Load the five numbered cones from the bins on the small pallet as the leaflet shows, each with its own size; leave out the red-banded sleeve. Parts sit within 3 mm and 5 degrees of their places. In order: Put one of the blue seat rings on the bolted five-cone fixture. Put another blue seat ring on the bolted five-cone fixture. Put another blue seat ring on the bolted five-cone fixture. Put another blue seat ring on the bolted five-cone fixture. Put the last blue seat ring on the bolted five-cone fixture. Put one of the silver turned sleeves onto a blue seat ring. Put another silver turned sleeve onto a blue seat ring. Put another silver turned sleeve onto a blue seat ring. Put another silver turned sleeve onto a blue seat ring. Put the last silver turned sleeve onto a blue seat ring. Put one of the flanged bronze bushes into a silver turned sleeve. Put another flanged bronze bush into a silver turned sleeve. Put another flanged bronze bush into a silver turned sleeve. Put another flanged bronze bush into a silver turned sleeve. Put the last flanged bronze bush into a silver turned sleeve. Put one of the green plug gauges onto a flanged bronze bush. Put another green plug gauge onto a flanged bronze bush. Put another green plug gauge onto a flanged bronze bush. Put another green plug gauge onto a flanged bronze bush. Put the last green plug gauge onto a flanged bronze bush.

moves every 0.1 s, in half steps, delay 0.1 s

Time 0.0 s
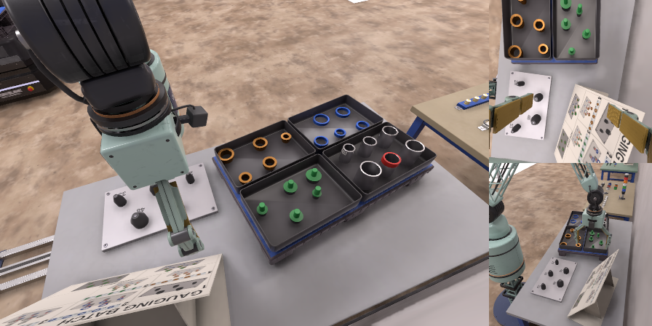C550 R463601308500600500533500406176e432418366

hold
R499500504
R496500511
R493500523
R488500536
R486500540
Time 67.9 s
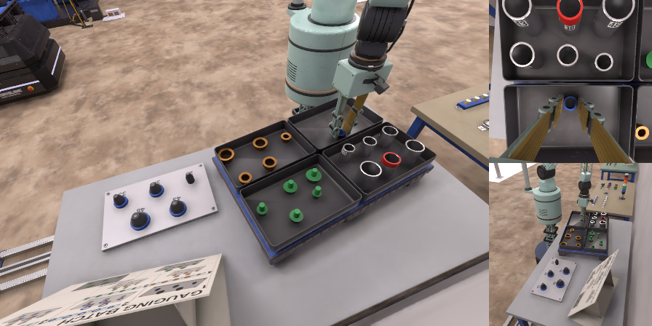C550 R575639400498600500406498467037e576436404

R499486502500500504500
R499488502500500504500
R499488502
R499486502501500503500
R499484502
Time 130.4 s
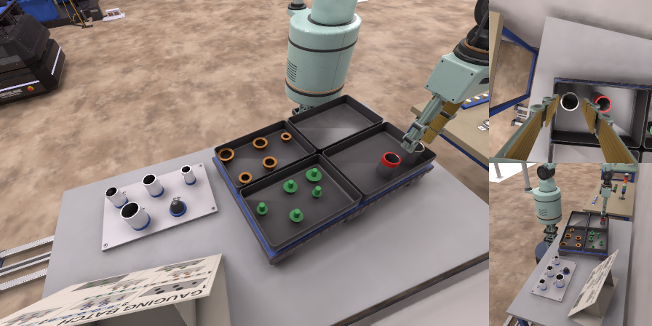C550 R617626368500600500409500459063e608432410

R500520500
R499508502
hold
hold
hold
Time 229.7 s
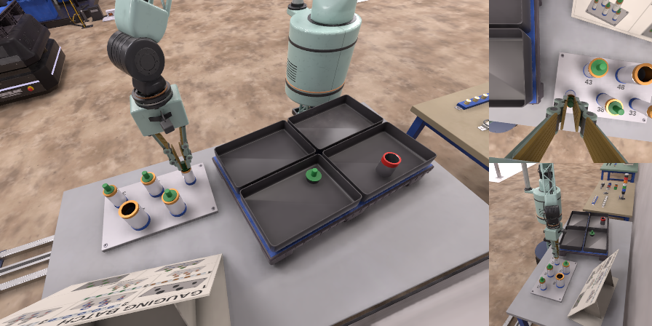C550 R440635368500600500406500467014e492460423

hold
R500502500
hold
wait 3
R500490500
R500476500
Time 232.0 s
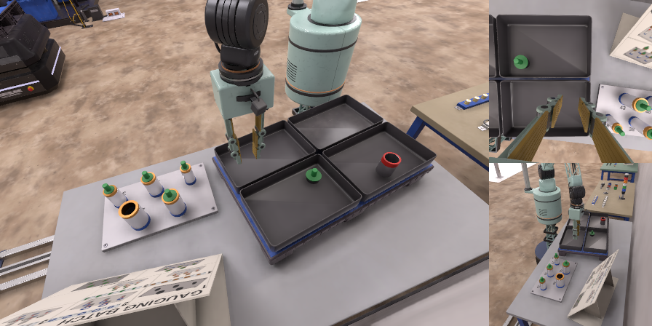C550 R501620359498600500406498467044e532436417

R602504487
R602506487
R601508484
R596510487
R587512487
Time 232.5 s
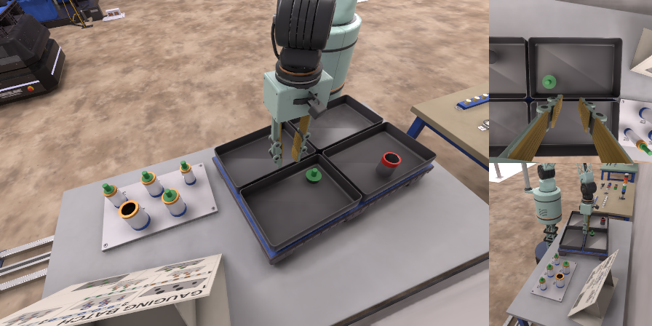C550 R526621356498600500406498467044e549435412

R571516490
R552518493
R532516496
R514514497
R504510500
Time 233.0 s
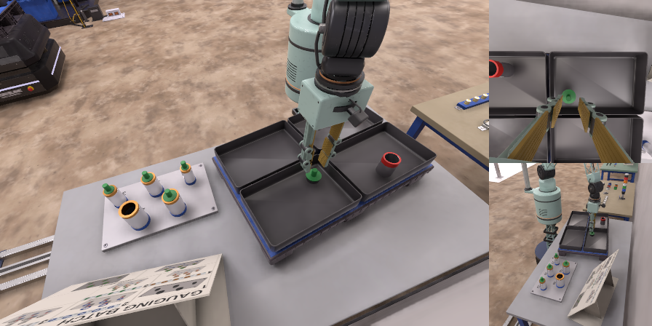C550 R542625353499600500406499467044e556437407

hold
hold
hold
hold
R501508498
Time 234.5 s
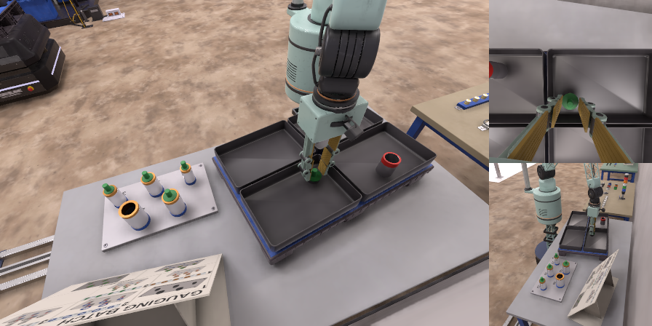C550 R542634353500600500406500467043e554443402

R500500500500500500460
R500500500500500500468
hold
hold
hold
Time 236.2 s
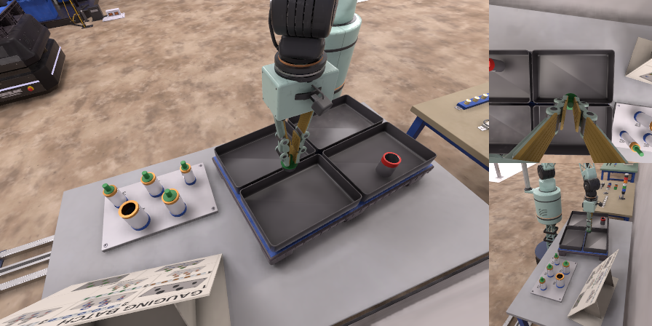C550 R516613349502600501406502467015e540435415

R396502480
R396504480
R395502482
R395502482
R396504480
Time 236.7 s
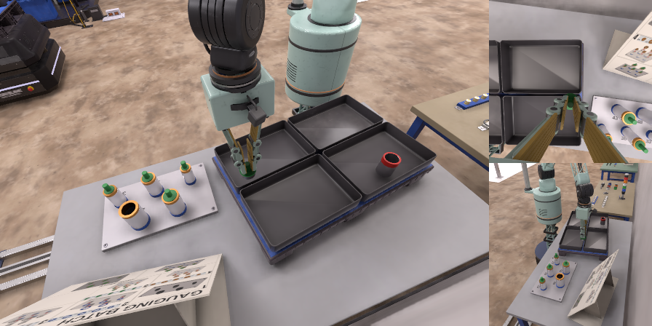C550 R487613344502600501406502467015e524443414

R395504482
R395504482
R396504480
R396502480
R396504480
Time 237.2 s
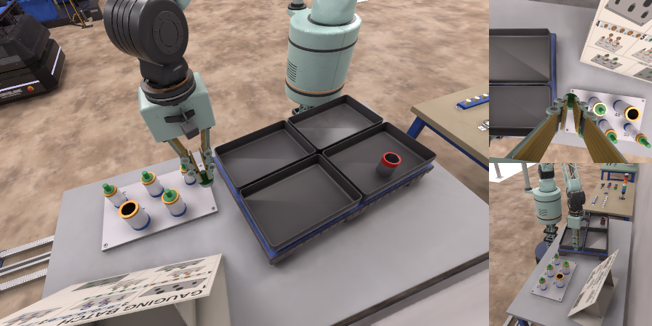C550 R459614339502600501406502467015e508456413

R396504480
R394504479
R396504480
R396508480
R398514481
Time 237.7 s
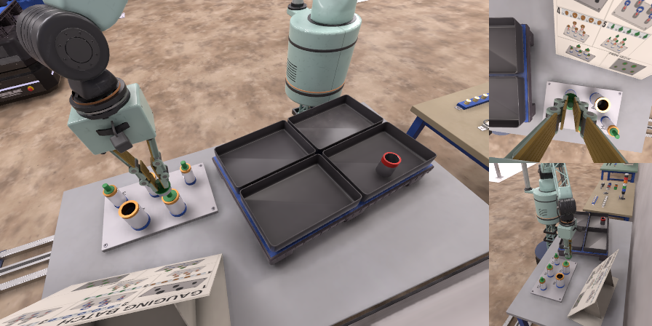C550 R430614334502600501406502467015e492473412

R403522483
R416528484
R434534487
R457536489
R479530494
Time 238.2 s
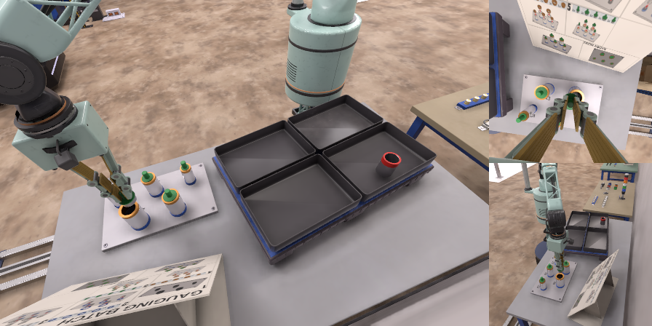C550 R408621330502600501406502467015e480495410

R493520497
R499508497
hold
hold
hold
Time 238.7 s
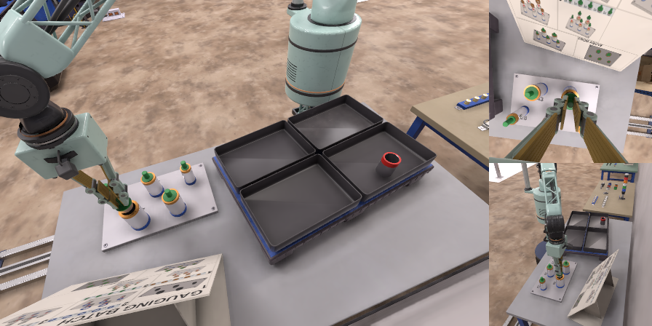C550 R406625329500600500406500467015e480496410

hold
R502508501
R502514501
R502522501
R500524500
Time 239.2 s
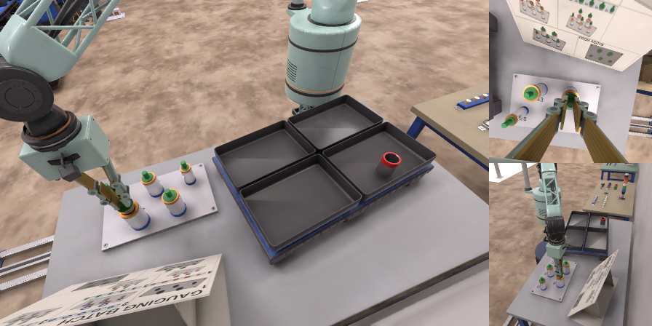C550 R406628329500600500406500467015e480497409

R500524500
R500518500
R500508500
hold
hold
R500504500500500500514
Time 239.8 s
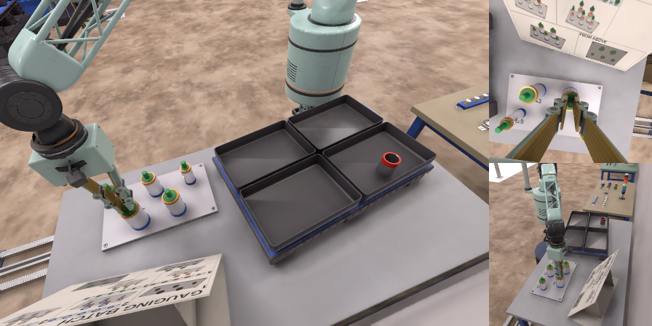C550 R406632329500600500406500467015e479499409

R500504500500500500513
hold
hold
hold
hold
R500490500
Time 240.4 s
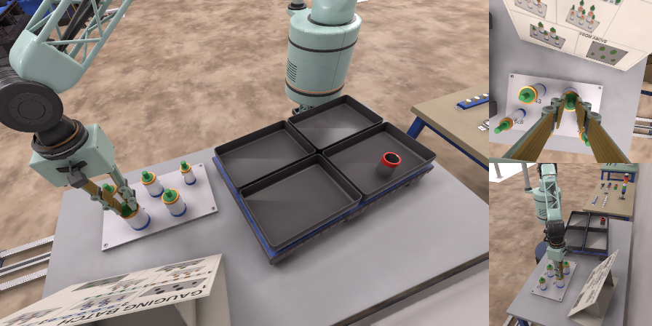C550 R406632329500600500406500467028e479500409

R500476500500500500540
R500452500500500500540
R500436500500500500540
R500424500500500500540
R500422500501500498540
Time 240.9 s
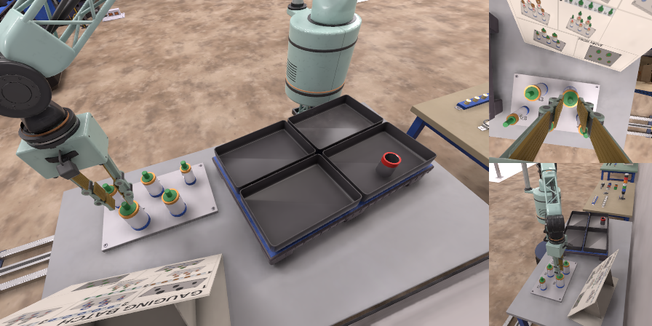C550 R406621330499600500406499467051e481491411

R500428500501500498540
R500444500501500498540
R500462500503500499533
R500480500
R500492500
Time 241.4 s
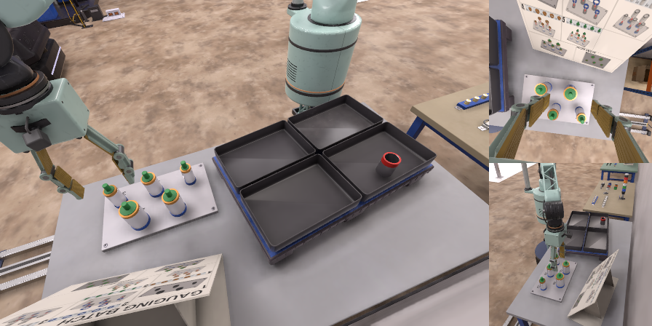C550 R406605329500600500406500467120e483486412

hold
hold
hold
hold
hold
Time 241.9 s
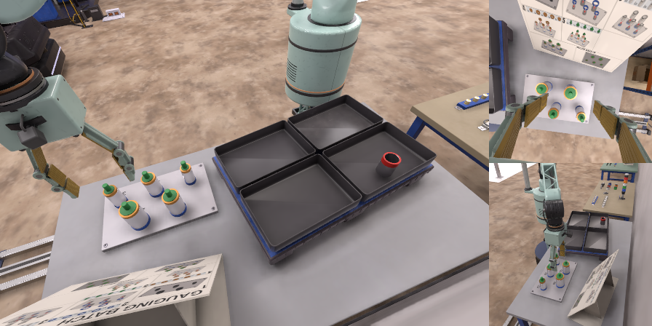C550 R406605330500600500406500467120e483486412

hold
hold
hold
hold
hold
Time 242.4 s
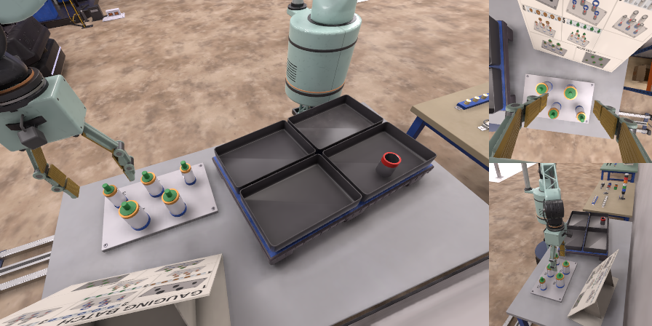C550 R406605330500600500406500467120e483486412

hold
hold
hold
hold
hold
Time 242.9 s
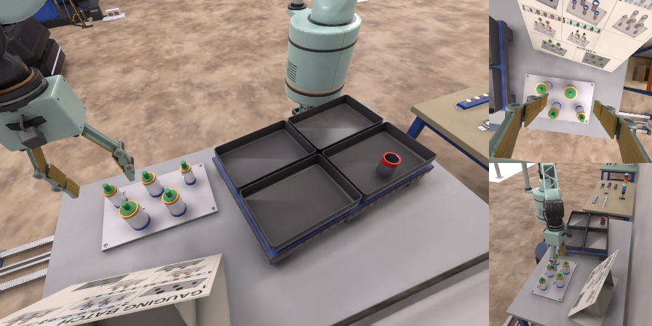C550 R406605330500600500406500467120e483486412

done
